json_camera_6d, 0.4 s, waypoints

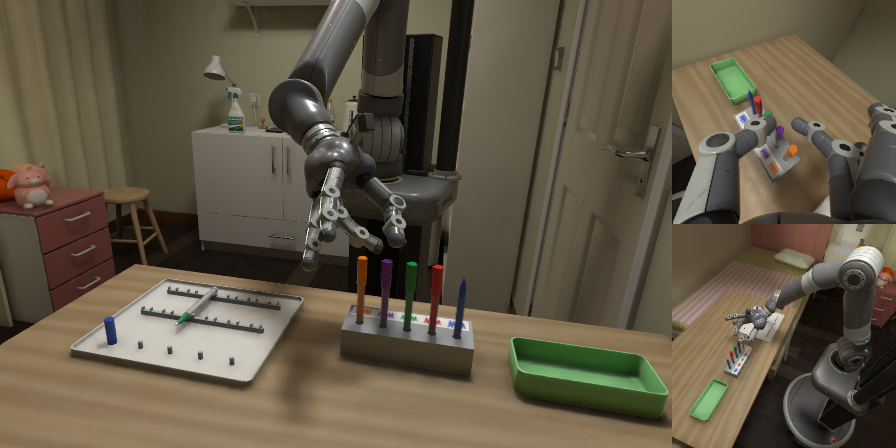R 65 18 633, 46 77 -43, -78 13 -61, 20, tips 0 -22 176, 30 112 166, 0 20 178, -30 112 167. Camera 406, 2 -95 -32
{"arm": {"position": [0.065, 0.018, 0.633], "rotation": [0.418, -0.622, -0.663, -0.781, 0.127, -0.611], "gripper": 0.020, "thumb": [0.000, -0.022, 0.176], "index": [0.030, 0.112, 0.166], "middle": [0.000, 0.020, 0.178], "ring": [-0.030, 0.112, 0.167]}}

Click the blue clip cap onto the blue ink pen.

{"arm": {"position": [0.003, 0.007, 0.631], "rotation": [0.304, -0.598, -0.741, -0.905, 0.060, -0.420], "gripper": 0.020, "thumb": [0.000, -0.023, 0.176], "index": [0.030, 0.124, 0.157], "middle": [0.000, 0.020, 0.178], "ring": [-0.030, 0.121, 0.160]}}
